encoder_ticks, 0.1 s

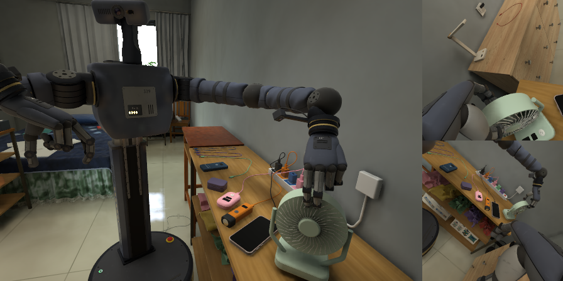R joints 65 80 -49 120 115 -75 -34, 402 -270 273, 0 0 -100, 29 96 0, 80, tips 15 -1 124, 24 94 125, 6 94 125, -10 40 66, -22 39 59. L joints 88 25 -84 45 108 -61 -49, 729 164 202, 9 5 -99, -47 88 0, 41, tips 15 -19 124, 24 -74 125, 6 -75 125, -10 -42 56, -22 -42 51. Torso joints 680. Base. Camera 922 -268 442, -77 58 -28, 60 80 3
2784,2957,1491,3414,3352,1197,1665,80,15,-1,124,24,94,125,6,94,125,-10,40,66,-22,39,59,3046,2327,1088,2562,3277,1349,1488,41,15,-19,124,24,-74,125,6,-75,125,-10,-42,56,-22,-42,51,680,0,0,2048

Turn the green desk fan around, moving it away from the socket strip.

2783,2959,1492,3415,3353,1198,1665,81,15,-2,124,24,94,125,6,94,125,-10,40,66,-21,39,59,3039,2329,1089,2566,3273,1355,1488,26,15,-41,119,23,-63,123,6,-64,122,-11,-43,56,-21,-41,51,680,0,0,2048
